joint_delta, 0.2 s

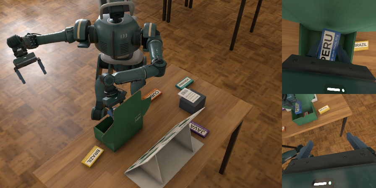R joints 67 74 -33 95 -72 83 -26, 492 -365 279, 50 53 -68, 74 -67 2, 110. L joints 92 14 -83 73 -116 102 104, 592 102 141, 31 30 -90, 75 -66 4, 56. Torso joints 259. Base. Camera 1636 329 1331, -71 -8 -70, -11 99 0

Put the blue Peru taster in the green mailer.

R500500500500501500500500 L493462485430492510515488 B500500500
